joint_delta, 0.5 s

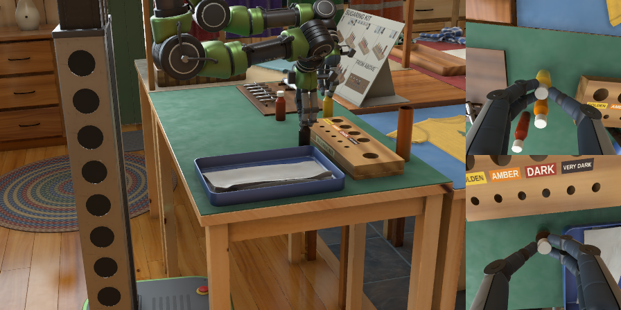R joints -14 -2 99 39 -90 100, 433 -63 891, 0 0 -100, 11 -99 0, 13, tips 0 -16 145, 12 15 146, -12 14 146. L joints 5 16 77 40 -91 92, 570 196 891, 0 0 -100, 11 -99 0, 12, tips 0 15 145, 12 -15 147, -12 -14 146. Torso joints 748. Base. Camera 74 -1561 1389, 10 93 -36, 99 -12 -3

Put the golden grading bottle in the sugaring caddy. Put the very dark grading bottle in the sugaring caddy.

R503505539501465525487t500508497i500492498m500495498 L497497549501468531488t500489496i500511496m500510496 B500500500
